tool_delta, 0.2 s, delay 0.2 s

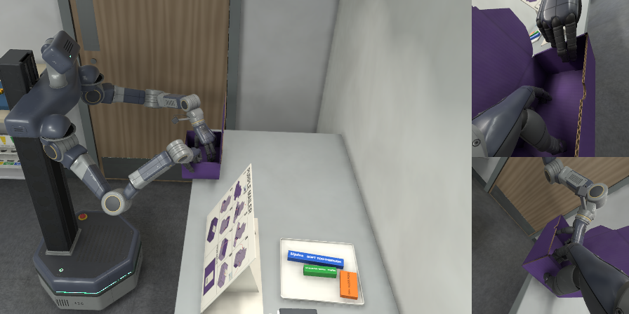R -133 1147 1445, 27 96 11, -2 -11 99, 11, tips 17 42 122, 24 69 125, 8 68 127, -10 43 56, -22 41 51. L -97 1184 1602, 1 100 -1, -64 1 77, 87, tips 16 4 124, 24 -97 125, 7 -98 124, -10 -40 65, -21 -39 58. Base. Camera 2001, 2 60 80, 100 -4 0

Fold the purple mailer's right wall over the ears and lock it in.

R498499497510499498490t502521489i498483494m498479490r500500501l501500501 L499505517498500500497t499499500i500501500m499502501r500500500l500500500 B500500500
